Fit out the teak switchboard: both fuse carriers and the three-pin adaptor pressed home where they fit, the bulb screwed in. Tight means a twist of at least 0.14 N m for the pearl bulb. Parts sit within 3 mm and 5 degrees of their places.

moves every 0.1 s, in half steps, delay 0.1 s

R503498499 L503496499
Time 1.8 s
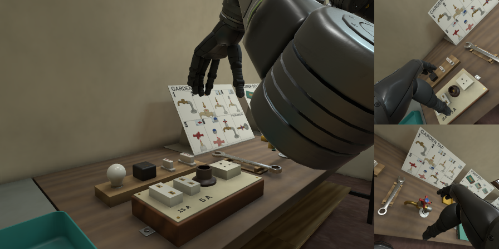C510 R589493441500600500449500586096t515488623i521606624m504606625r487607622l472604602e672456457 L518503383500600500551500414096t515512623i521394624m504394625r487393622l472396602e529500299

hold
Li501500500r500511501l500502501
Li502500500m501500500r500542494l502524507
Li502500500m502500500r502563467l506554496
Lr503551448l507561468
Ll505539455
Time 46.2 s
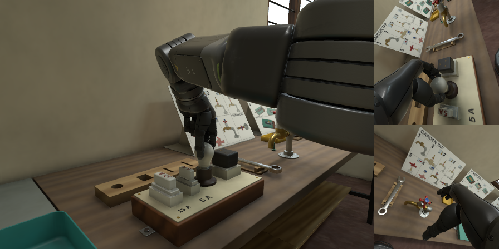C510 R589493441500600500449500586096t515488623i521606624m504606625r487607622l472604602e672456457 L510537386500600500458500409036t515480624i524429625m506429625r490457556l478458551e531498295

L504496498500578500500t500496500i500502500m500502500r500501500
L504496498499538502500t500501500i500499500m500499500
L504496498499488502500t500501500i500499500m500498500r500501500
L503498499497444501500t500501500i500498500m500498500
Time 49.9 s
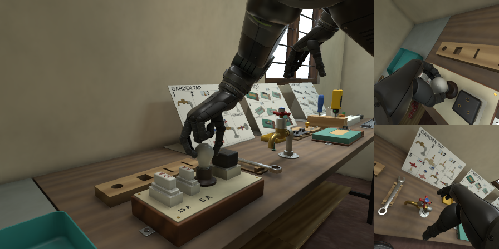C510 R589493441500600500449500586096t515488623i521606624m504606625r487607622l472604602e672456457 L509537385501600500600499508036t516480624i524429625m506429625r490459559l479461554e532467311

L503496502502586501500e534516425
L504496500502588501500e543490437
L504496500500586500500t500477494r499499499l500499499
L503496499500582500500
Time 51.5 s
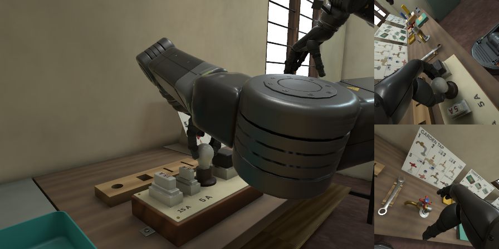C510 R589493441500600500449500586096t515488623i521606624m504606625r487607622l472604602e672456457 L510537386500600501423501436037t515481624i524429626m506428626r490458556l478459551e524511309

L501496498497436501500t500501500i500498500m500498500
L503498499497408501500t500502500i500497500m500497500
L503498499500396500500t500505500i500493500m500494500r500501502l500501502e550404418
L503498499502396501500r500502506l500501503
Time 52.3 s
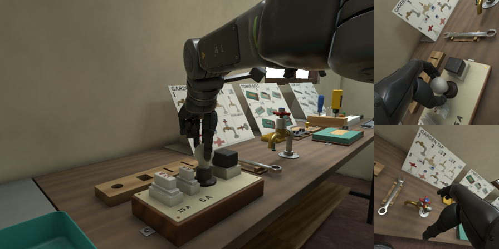C510 R590493441500600500449500586096t515488623i521606624m504606625r487607622l472604602e672456457 L509537385500600499521499402051t515487625i524420626m506420626r490460562l478460555e538485289

L503498499500420500500r500500502
L502496501500420500500r500500502e494472525
L501496503502420501500r500500502l500500501
L502498501502422501500
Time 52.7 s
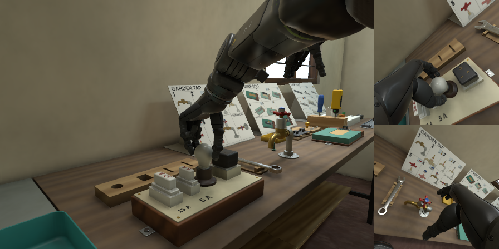C510 R590493441500600500449500586096t515488623i521606624m504606625r487607622l472604602e672456457 L510537385501600499570499429051t515486625i523420626m506420626r490460565l479461559e539476291

L502498501500424500500
L501498498500422500500
L501498498500420500500
L502496501500420500500
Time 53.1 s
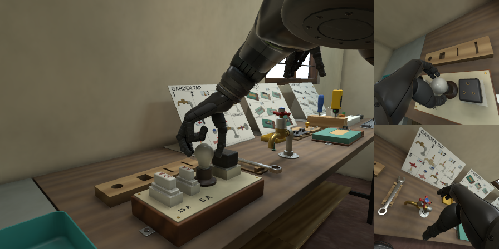C510 R589493441500600500449500586096t515488623i521606624m504606625r487607622l472604602e672456457 L509538385501600500597499477051t515486625i523420626m506420626r490460566l479461560e532478301

L503496502500412500500
L504498500500400500500t500499500i500501500m500502500e506426614
L504498500500406500500t500495500i500505500m500506500
L503496499500422500500e509466578
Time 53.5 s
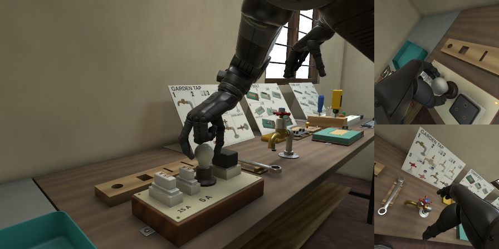C510 R590493441500600500449500586096t515488623i521606624m504606625r487607622l472604602e672456457 L509537385500600500591500540050t515486625i523420626m506421626r490460566l479461560e532462321

L502498497500452500500t500495500i500506500m500506500
L501496498500480500500t500496500i500506500m500506500
Lt500499500i500506500m500506500
Lt500501500m500501499
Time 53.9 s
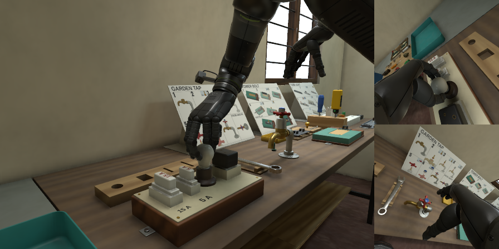C510 R589493441500600500449500586096t515488623i521606624m504606625r487607622l472604602e672456457 L509537385500600500569500572040t515481625i523427626m506427626r490460566l479461560e533458332

Lt501491499i500504499m500505498r500500499l500500499
L504498500500518500500t501481496i499507497m500508496r500500497l501500497
L504498500500544500500t502476494i499510497m500511496
L503496499500574500500i499511497m500512496r500500497l501499497
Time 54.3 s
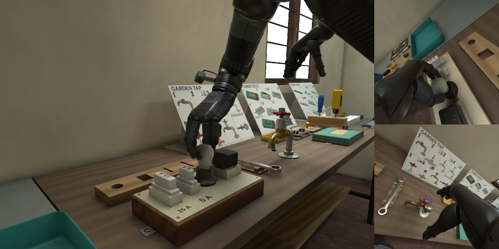C510 R589493441500600500449500586096t515488623i521606624m504606625r487607622l472604602e672456457 L509538385501600500572500569037t515480625i524429626m506428626r490460565l479461559e533458331

L501496498500598500500i499512497m500513496r500500497l501499497
L503496499502604501500
L503496499502594501500i498511498r500500497l500500498
L502496501500586500500e507572408
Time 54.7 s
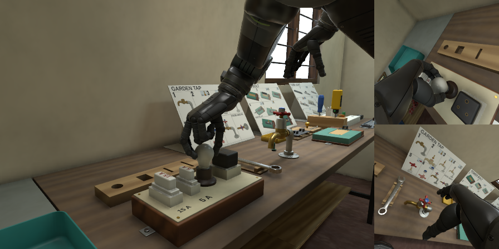C510 R589493441500600500449500586096t515488623i521606624m504606625r487607622l472604602e672456457 L509538385501600500599499513036t516480624i524429625m506429625r490460561l479460555e532467312

L503496502499586502500t499478495m500511497r500499497l500500498e529522426
L504496500499588502500e541492436
L505496499500586500500
L504496500503580499500m500512496r500499499l500499499
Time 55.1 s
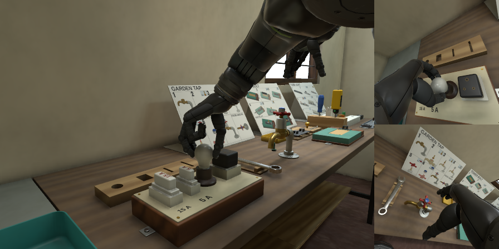C510 R589493441500600500449500586096t515488623i521606624m504606625r487607622l472604602e672456457 L509538386500600499587499451036t516480624i523429625m506429626r490459558l479460553e537474296

L503496499502578501500
L503496499500574500500
L503496499500576500500r500499499l500499499e489552487
L503496499500580500500
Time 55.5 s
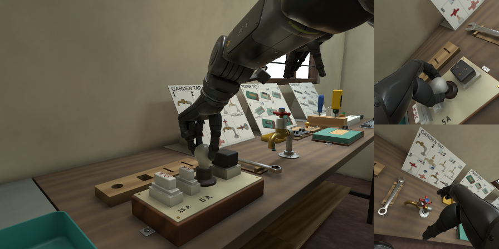C510 R589493441500600500449500586096t515488623i521606624m504606625r487607622l472604602e672456457 L509538386500600500548500412036t515480624i524429626m506429626r490459557l478459552e540476290

L503496499500584500500
L504496498499594502500
L504496498499602502500
L503496499500612500500
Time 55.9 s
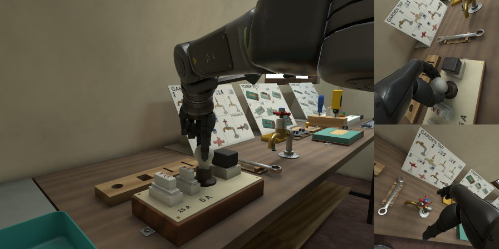C510 R589493441500600500449500586096t515488623i521606624m504606625r487607622l472604602e672456457 L510538386500600500489500401036t515480624i524429626m506429626r490458556l478458551e534490291

L503496499500610500500t501483496i499509498m500509497r500499500
L504496498500584500500t500494499i500503499m500503499
L504496498499546502500t500501500i500499500m500499500r500501500
L503496499499496502500i500498500m500498500r500501500
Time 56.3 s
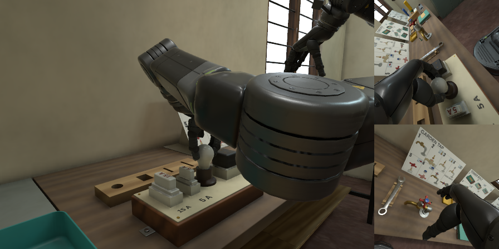C510 R589493441500600500449500586096t515488623i521606624m504606625r487607622l472604602e672456457 L510538386501600501426501433037t515480624i524429626m506429626r490457556l478458551e525511308

L501496498499452502500t500501500i500498500m500498500
L502496497497418501500t500501500i500497500m500497500
L503498499500398500500t500505500i500494500m500494500r500500501l500501501e551388409
L502498501502394501500i500494500m500494500r500502503
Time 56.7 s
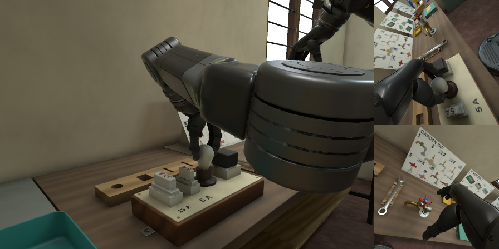C510 R589493441500600500449500586096t515488623i521606624m504606625r487607622l472604602e672456457 L510538385500600499445499417042t515482625i524426626m506426626r490458556l478458551e528504300

L500496500502396501500t500503500r500501506l501502505e555392449
L503500499500408500500l501501503
L502498501502418501500t500499500m500500499r500500503l501502504
L502496501502424501500r500500502l501501503
